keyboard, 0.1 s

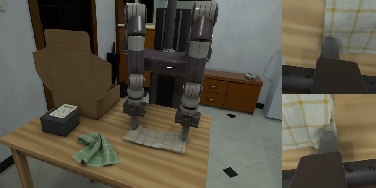R -12 496 747, 0 100 1, -96 -1 28, 0. L 207 496 675, -1 100 -1, -92 0 40, 0. Base. Camera 510, 2 41 91, 100 -4 0

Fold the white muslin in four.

R> d3 r15 s1 z20 L> d1 r15 z15
